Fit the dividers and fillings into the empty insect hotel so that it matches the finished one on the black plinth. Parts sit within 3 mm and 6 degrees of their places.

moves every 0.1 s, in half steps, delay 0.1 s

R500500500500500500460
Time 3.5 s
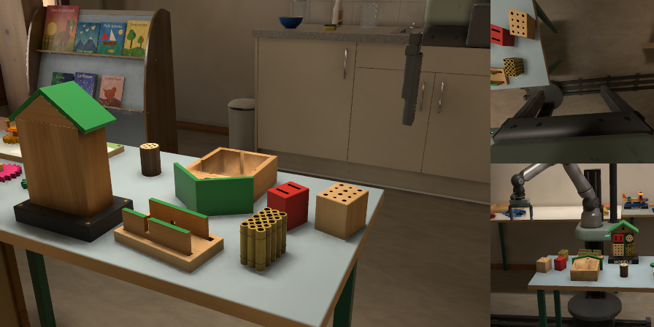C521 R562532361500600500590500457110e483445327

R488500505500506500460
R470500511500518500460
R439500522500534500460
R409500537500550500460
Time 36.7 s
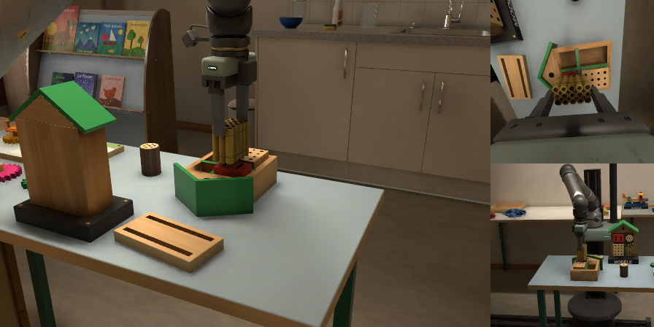C521 R495557452500600500547500588071e486472369

R482502573500496500500
R488506543500496500500
R495514518
R498514504
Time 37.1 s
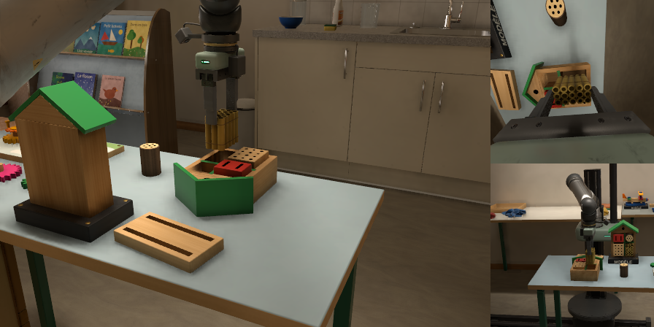C521 R492558466500600499543501590071e482481378

hold
hold
hold
R501508499
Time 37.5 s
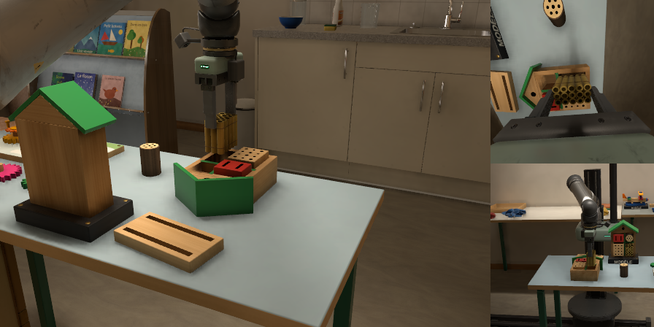C521 R492560466500600500543500590071e482481378

R500518500
R500526500
R500532500
R500542500
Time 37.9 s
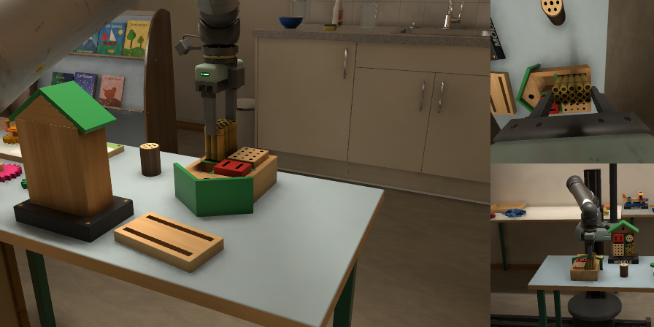C521 R492566466500600500543500590071e483483379

R500548500
R500546500
R500538500e511520503
R500526500
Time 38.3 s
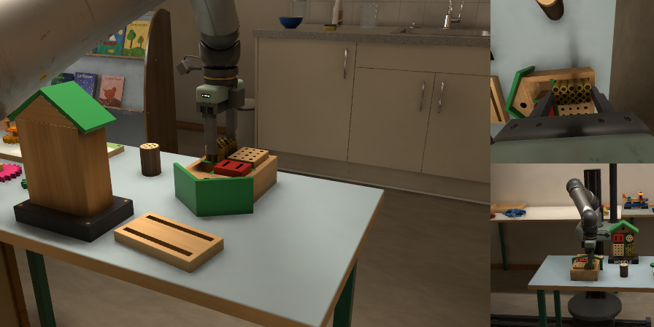C521 R492576466500600499543500590071e485488381

R500514500
R500506500
hold
hold
R500502500500500500510
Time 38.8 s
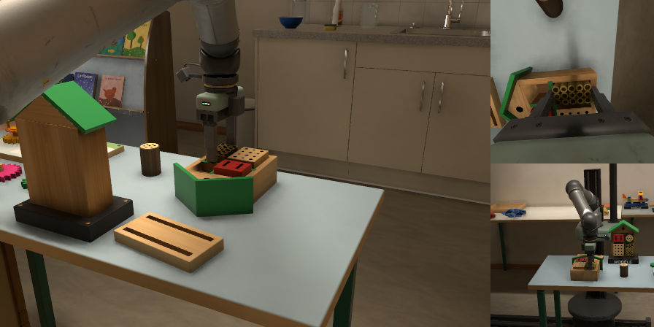C521 R492577466500600500543500590071e485488381

hold
hold
hold
R499490501
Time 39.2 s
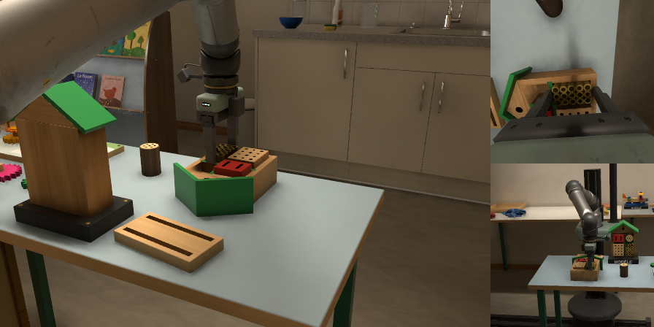C521 R492577466500600500543500590081e485488381

R494476503500502500500
R473460509500506500500
R441448518500512500500
R414454527500516500476
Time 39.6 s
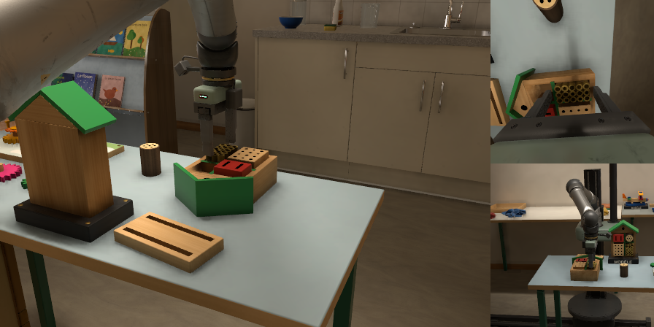C521 R485569468500600500548500588081e481485381

R396476532500520500500
R389498536500522500500
R388510534500522500500
R407520528500520500500
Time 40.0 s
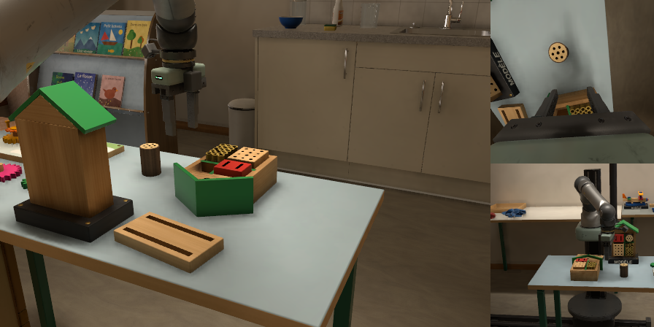C521 R462567475500600500561500579057e468485388

R435530521500514500500
R465526512500508500500
R486512505
hold
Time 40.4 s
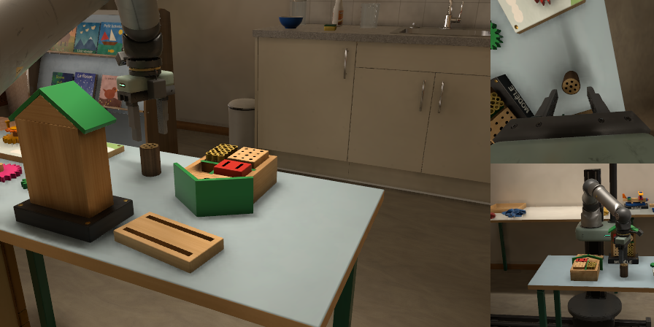C521 R452571478500600500567500575057e462488392

hold
R501516499
R501530499
R501534499
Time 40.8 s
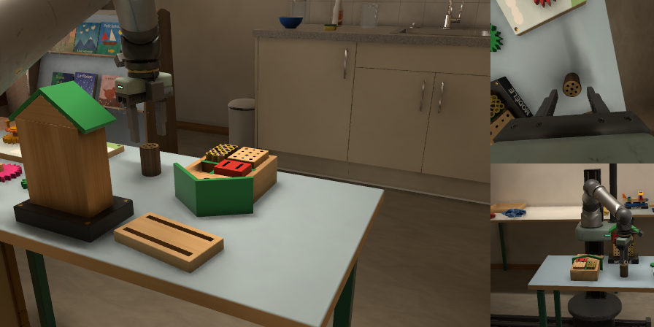C521 R452574478500600500567500575057e462489392

R501528499
R500518500
hold
hold
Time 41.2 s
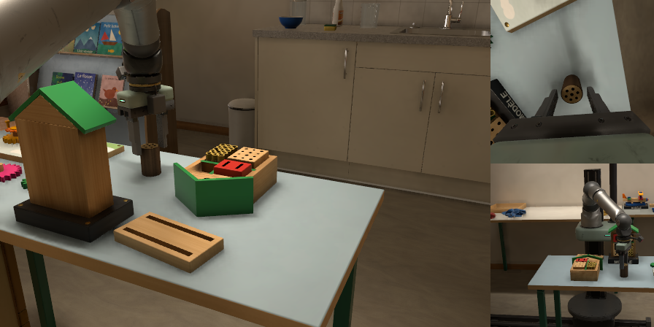C521 R452579478500600500567500575057e462491393

hold
R500500500500500500460
R500500500500500500460
R500500500500500500460
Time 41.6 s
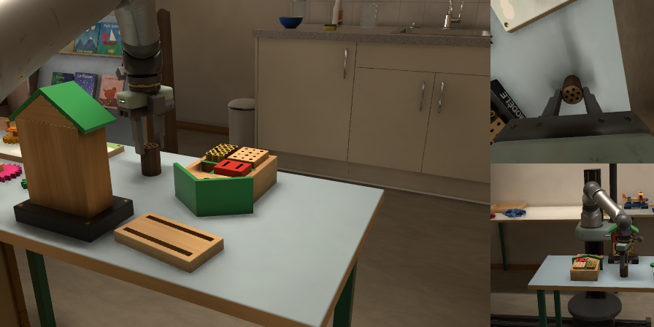C521 R452579478500600500567500575041e462491393

hold
R500498500
R500486500
R501470499
R510446491500504500500e512472484
R521428481500510500500
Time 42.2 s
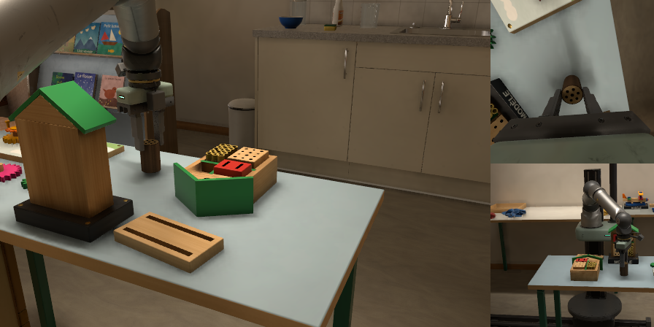C521 R453574478500600500567500574041e463488391

R544422463500520500500
R564430445500530500500
R577454433499534501500
R581478429499536501500
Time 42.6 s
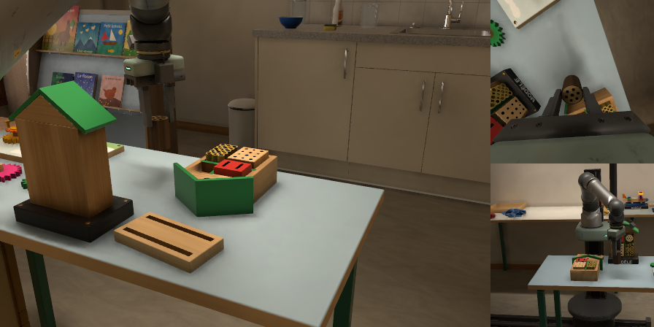C521 R464559468500600501579499562041e470473380

R583494430500536500500
R577498433500534500500
R559500449500528500500
R540502467500520500500
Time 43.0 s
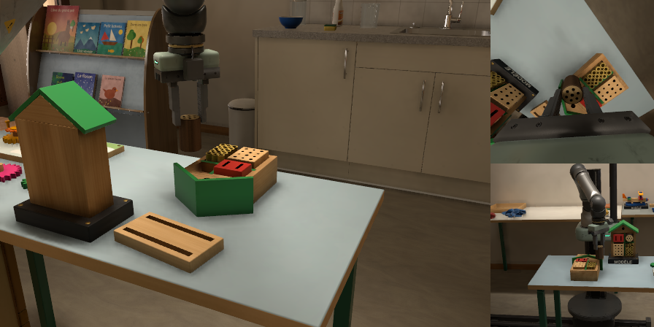C521 R482557453500600501593500537041e476464369

R519510483
R506516495
hold
R500504500
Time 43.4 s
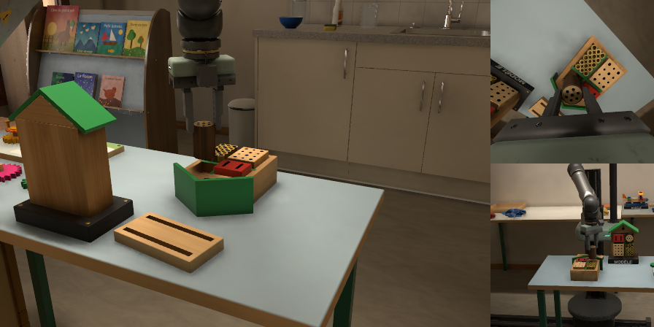C521 R484560450500600500594500533041e477464368

R500500500
hold
hold
R500508500
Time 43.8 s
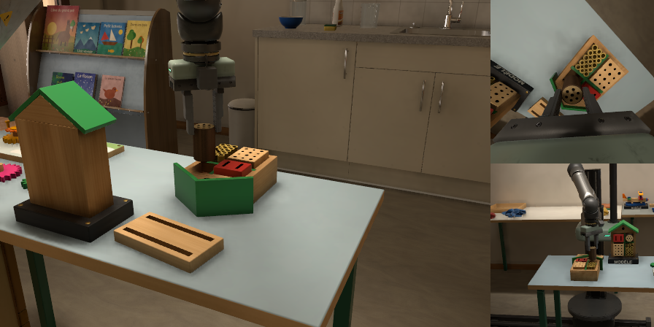C521 R484560450500600500594500533041e477464368

R500518500
R499526501e510514508
R499532501
R500542500
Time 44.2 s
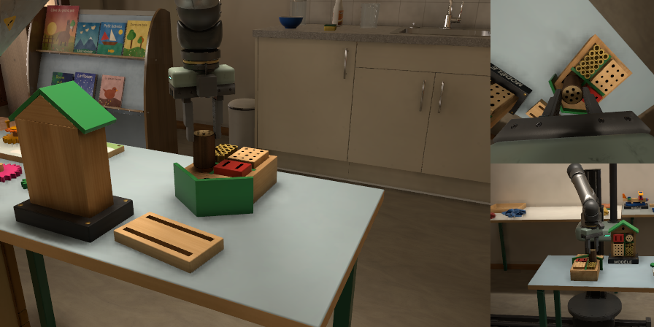C521 R484565450500600500594500533041e479467369

R500548500500498500500
R501546499
R500538500500500500500
R497526500
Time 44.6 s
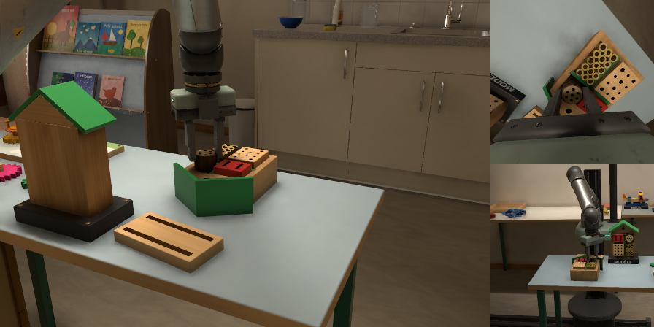C521 R484576450500600500594500534041e480471372

R499516501
hold
hold
R501502499500500500510
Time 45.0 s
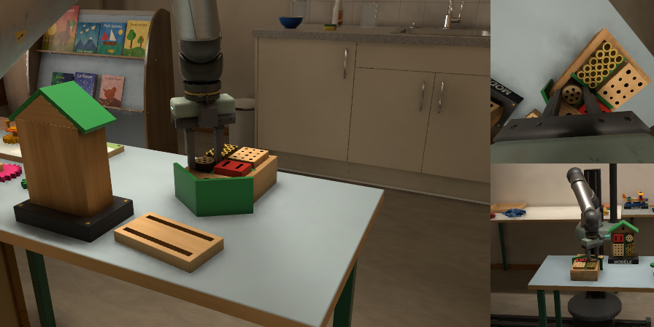C521 R484577451500600500594500534041e480472373

R501502499500500500505
hold
hold
R500496500
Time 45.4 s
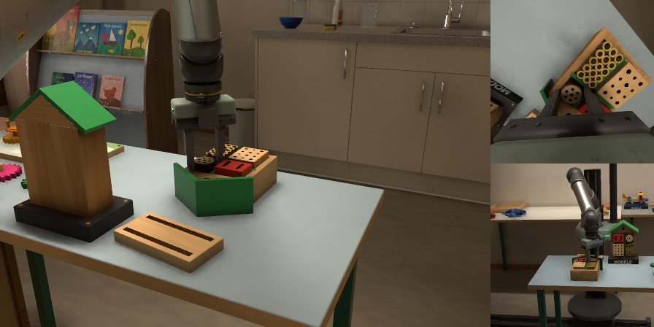C521 R484577450500600500594500534046e480472373

R500484500
R500468500
R500442500
R500420500500500500540
